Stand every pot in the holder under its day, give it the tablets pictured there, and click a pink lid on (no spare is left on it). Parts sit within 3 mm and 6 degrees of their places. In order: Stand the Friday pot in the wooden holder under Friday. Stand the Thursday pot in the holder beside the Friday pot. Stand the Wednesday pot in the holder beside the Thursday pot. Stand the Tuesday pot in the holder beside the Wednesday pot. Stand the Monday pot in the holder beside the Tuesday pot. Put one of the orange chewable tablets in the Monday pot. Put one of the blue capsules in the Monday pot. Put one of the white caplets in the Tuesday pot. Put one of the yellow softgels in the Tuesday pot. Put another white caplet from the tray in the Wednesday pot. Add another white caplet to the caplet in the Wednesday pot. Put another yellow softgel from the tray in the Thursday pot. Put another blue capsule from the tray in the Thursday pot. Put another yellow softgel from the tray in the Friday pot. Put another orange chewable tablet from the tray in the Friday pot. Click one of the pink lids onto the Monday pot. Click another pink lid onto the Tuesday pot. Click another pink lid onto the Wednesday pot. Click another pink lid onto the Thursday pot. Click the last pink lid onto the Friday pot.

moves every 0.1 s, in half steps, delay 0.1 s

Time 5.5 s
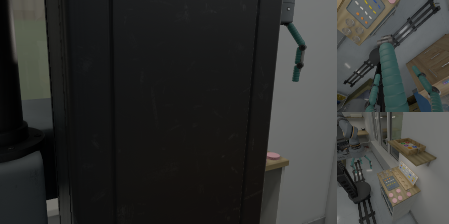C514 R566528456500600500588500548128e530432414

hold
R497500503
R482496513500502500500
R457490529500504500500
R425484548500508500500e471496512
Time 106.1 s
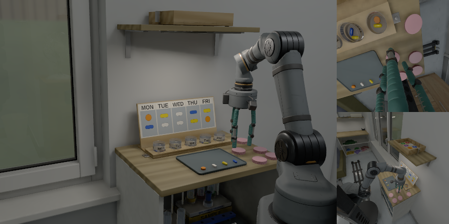C514 R572601541500600500560500580060e585510486

hold
hold
hold
R500514500
R500526500
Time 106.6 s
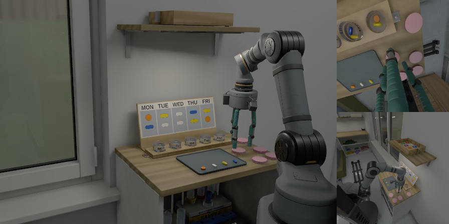C514 R573601541500600500560500580060e585510486

R500530500
R500526500
R500516500
hold
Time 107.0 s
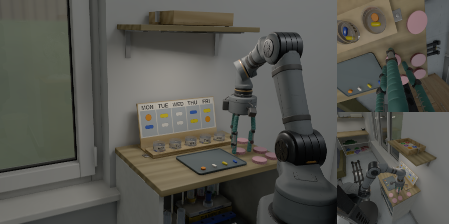C514 R573607541500600500560500580060e585511488

hold
R500500500500500500488
hold
hold
hold
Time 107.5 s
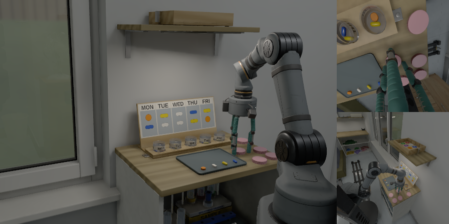C514 R573608541500600500560500580056e585511488

hold
hold
R492484499
R476468497
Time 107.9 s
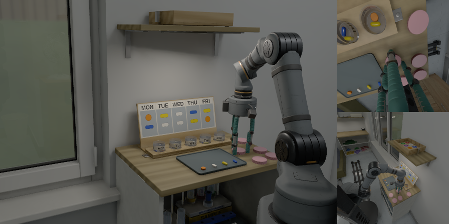C514 R572607541500600500560500580050e585511488

R445464494
R417468492
R401470490
R397472488
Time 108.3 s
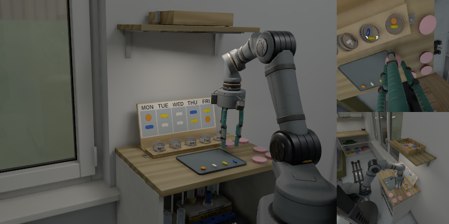C514 R559600540500600500560500580050e579510486

R395474488
R393476489
R393484489
R393492489
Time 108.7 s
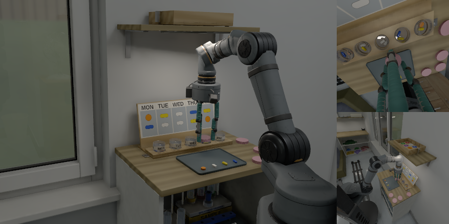C514 R536594537500600500560500580050e566511486

R393498489e435524514
R396502489
R397504488
R403502488
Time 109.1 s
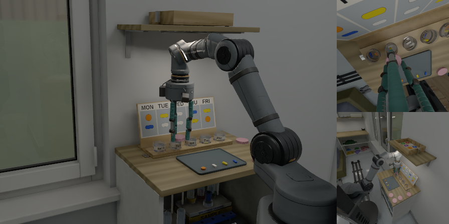C514 R512594535500600500561500580050e551516489

R425502493
R453502498
R477508498
R493514498
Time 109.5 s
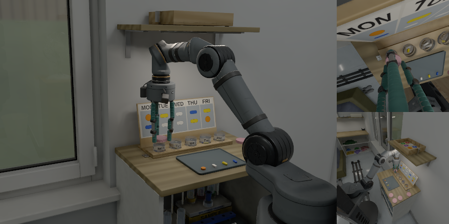C514 R498594533500600500560500580050e538521490

R500516500
R501514502
R500514500
R500512500
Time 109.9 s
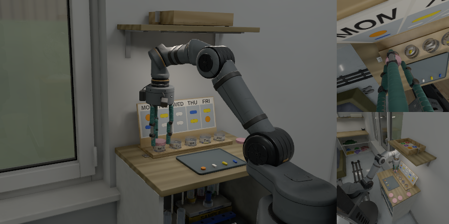C514 R498598533500600500561500580050e538522490

hold
R501506502
hold
hold
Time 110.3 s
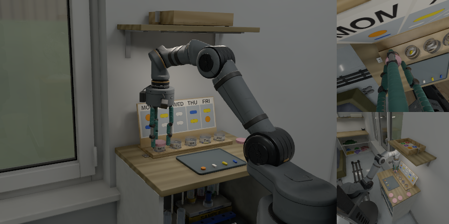C514 R498599533500600500560500580050e538522490

R500502500
hold
R500502500500500500490
R500504500
R500506500
R500510500
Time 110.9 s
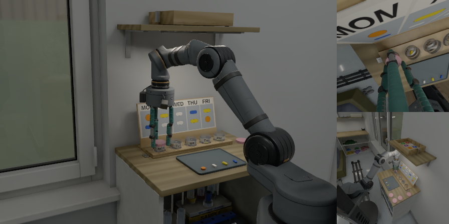C514 R498599533499600500560500580050e538522490

R500514500
R500520500
R500524500
R501526502
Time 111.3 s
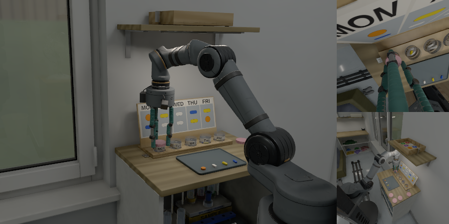C514 R498599533499600501560500580049e538522490

R501522502
R501512502
R500500500
R500490500
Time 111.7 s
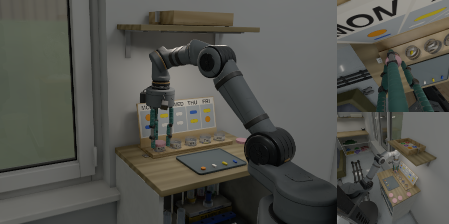C514 R498599533499600501560500580049e538522490

R502482499
R501484502
hold
hold
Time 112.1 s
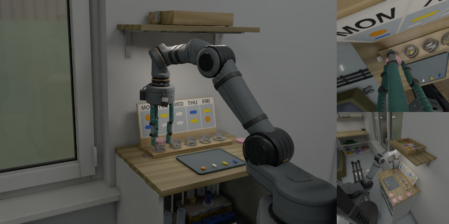C514 R498596533499600500560500580049e538521490

hold
hold
R500508500
R500514500
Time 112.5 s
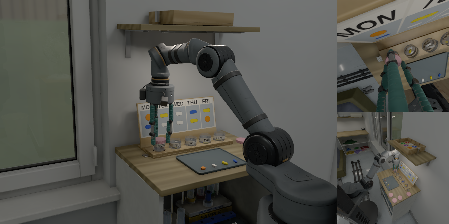C514 R498597534500600500560500580049e538522490

R500516500
R500512500500500500511
hold
hold
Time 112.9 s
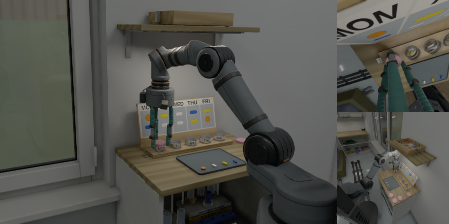C514 R498599534500600500560500580051e538522491

R500502500
hold
hold
hold
R500482500500498500500
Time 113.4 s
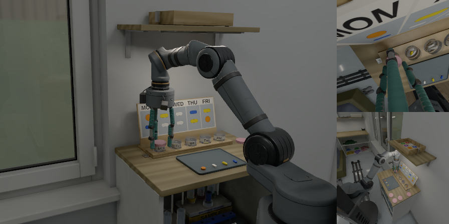C514 R498600534500600500561500580060e538522491

R503466500
R518470500500496500500
R538484501500496500500
R568492505500496500500
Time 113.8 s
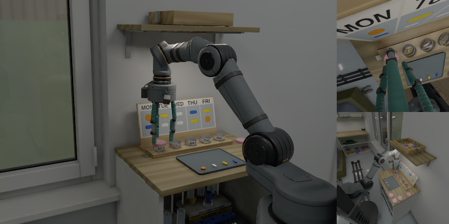C514 R500594534500600500559500581060e539521490

R590496504499494498500
R603498503499494498500
R607500505500496500500e582476491
R607500505500496500500
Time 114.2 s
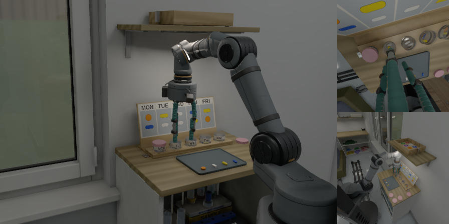C514 R520594535500600500555500583060e552515487

R607500505499494498500
R605502505499494498500
R607500505499496498500
R607498505499496498500
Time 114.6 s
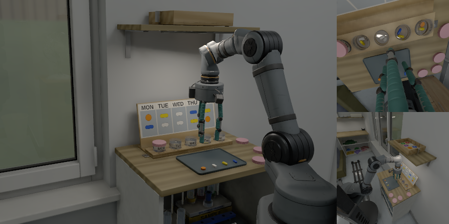C514 R544594536500600501552500585060e569510484

R605500505499496498500
R599502505499496498500
R591504498500494500500
R577512476
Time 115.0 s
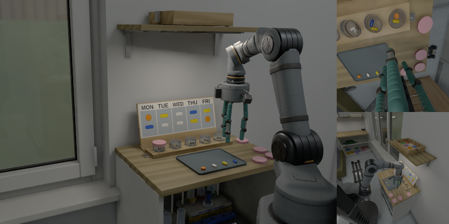C514 R566594536500600500549500587060e582508482

R565518452499498498500
R557524438
R556526436
R547520447
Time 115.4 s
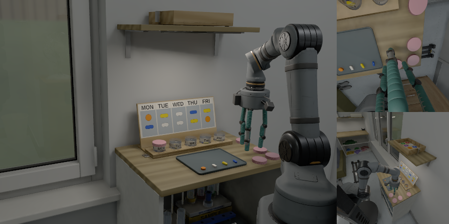C514 R581599526500600500547500588060e591505473

R530512464
R514508483
hold
hold
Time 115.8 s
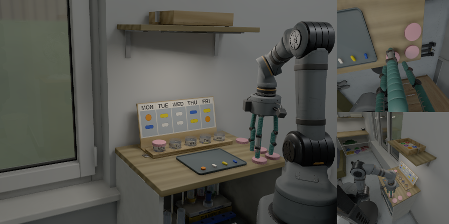C514 R586601519500600500547500588060e595504466

hold
R502514499
R502526499
R500530497
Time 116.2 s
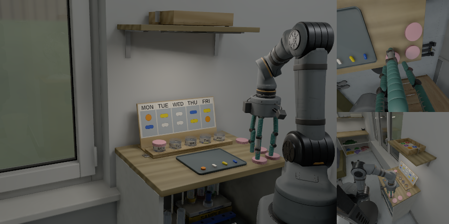C514 R586603519500600499547500588060e595504467

R499526498
R500516500
hold
R500500500
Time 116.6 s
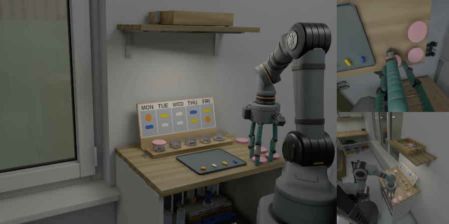C514 R586608519500600499547500588060e595505469

R500500500500500500488
hold
hold
hold
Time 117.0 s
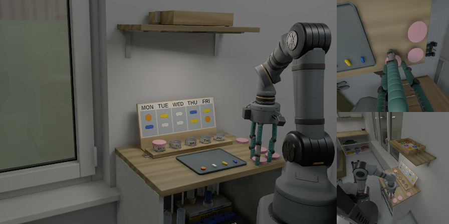C514 R586608519500600500547500588050e595505469

hold
hold
R485488505
R467478510
R439472518
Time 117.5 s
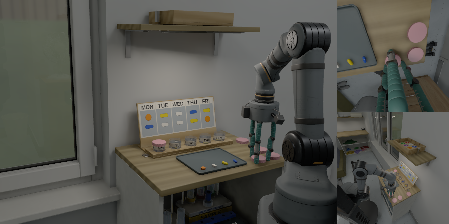C514 R584606520500600500547500588050e594505469

R417470526
R404470530
R401472529
R401474529
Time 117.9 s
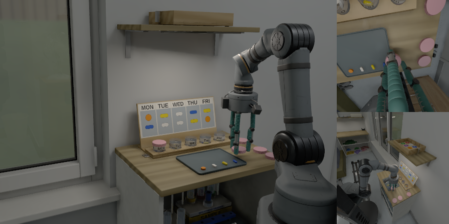C514 R566599525500600499547500588050e585505473

R400478531
R398484532
R396488532
R396494532
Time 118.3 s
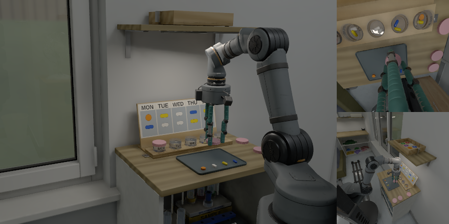C514 R544595532501600499547501588050e572508481

R397498531
R403500531
R409498529
R427498523
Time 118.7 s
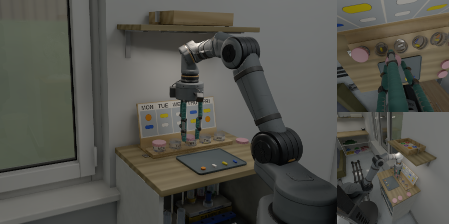C514 R522594539501600499548501588050e555515490

R453500516
R478508508
R494514502
R500516500
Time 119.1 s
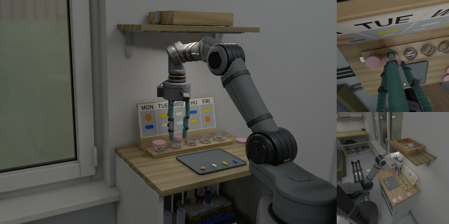C514 R513595542501600499548501588050e546520494

R501514502
R501514502501500502500
R500512500
hold
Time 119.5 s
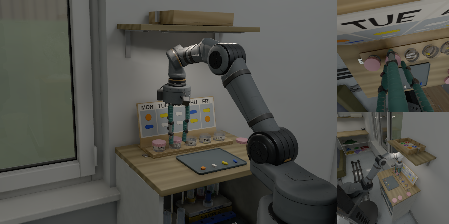C514 R513598542500600500547500588050e546520494

hold
hold
R500504500500500500490
hold
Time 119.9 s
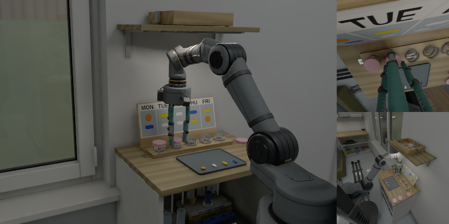C514 R513599542500600500547500588050e547520494

hold
hold
R500508500
R500512500
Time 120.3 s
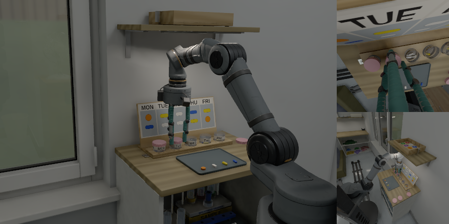C514 R513599542500600500547500588049e547520494

R500516500
R500522500
R500526500
hold
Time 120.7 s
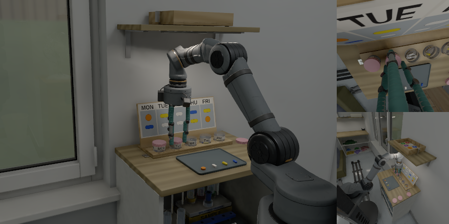C514 R513599542499600501547499588049e547520494

R498516501
R500504500
R500494500
R500484500
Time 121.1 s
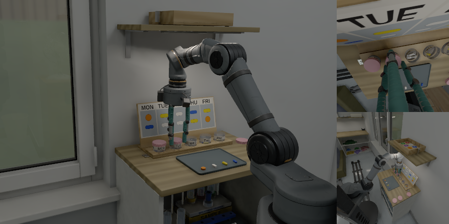C514 R513599542500600500547500588049e547520494

R500480500
hold
hold
hold
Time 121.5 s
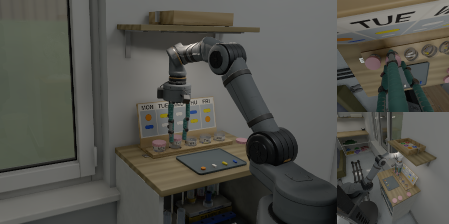C514 R513596542500600500547500588049e547520493

hold
R500506500
R500514500
R500516500
R500512500500500500511
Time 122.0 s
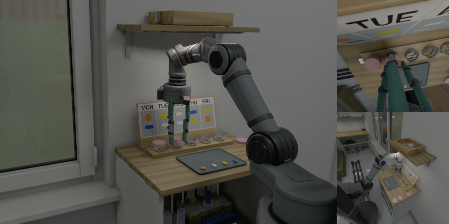C514 R513598542500600500547500588049e547520494

hold
hold
hold
hold
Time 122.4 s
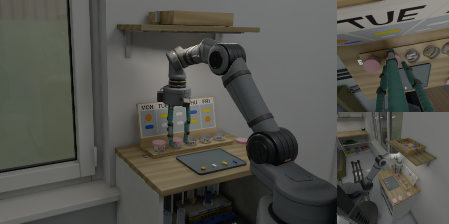C514 R513599542500600500547500588060e547520494

hold
R500486500
R504472502
R523474509
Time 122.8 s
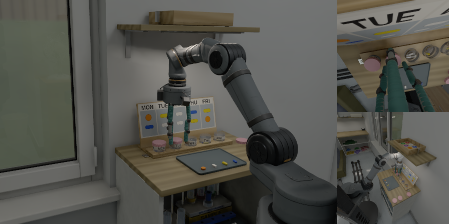C514 R513597542500600500548500588060e547520494

R545486519
R567494529
R585498535
R595500540500502500500
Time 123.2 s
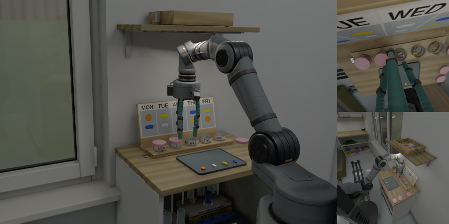C514 R524594547500600500547500588060e552519495

R595500540
R595500540499504498500e556510525
R594500538
R598502540500502500500
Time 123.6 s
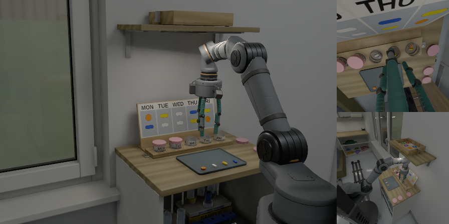C514 R545594555500600500549500587060e564519499

R595502540
R594504538502504499500
R592510540
R587522536500502500500
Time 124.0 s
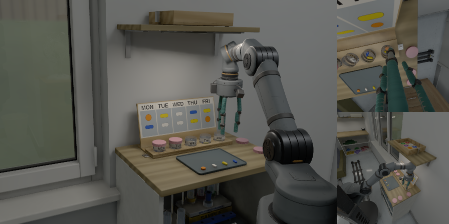C514 R566595563500600500551500586060e575522505

R578530533500502500500
R558528524
R536518517
R516508510
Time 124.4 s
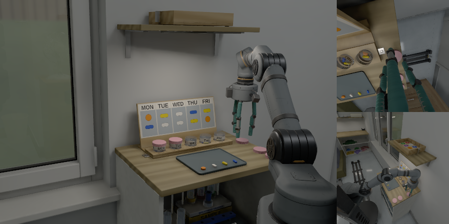C514 R581601570500600499552501586060e583527511

R505502503
hold
hold
hold
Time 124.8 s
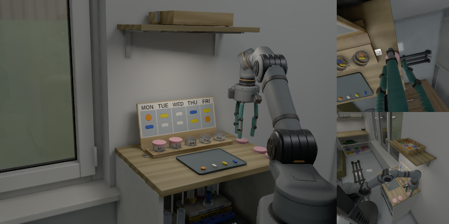C514 R583601570500600500552500586060e585528512

R497514500
R499526498
R499530498
R500526500
